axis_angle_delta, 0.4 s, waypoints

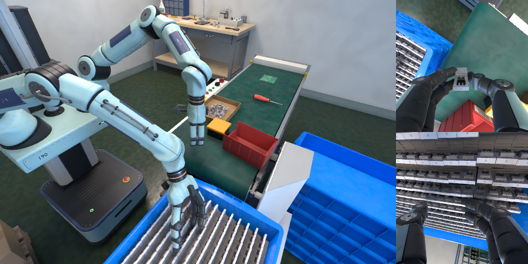R 846 -53 736, 47 -20 -86, 8 98 -18, 83, tips 0 -90 178, 15 14 177, -15 16 178. L 686 210 845, 4 -3 -100, -60 80 -4, 17, tips 0 20 176, 15 -19 178, -15 -20 178. Camera 998 -307 1381, -39 67 -64, 85 53 3

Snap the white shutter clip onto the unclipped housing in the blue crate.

right position: 0.0 -0.1 -0.8; rotation: 0.50 0.80 0.35 0.7; gripper: 9.1; thumb: 0.0 -0.7 -0.3; index: 0.0 0.2 0.1; middle: 0.0 0.0 0.0
left position: 0.0 0.0 0.0; gripper: 0.3; thumb: 0.0 -2.3 -1.0; index: 0.0 1.7 -0.6; middle: 0.0 1.7 -0.6
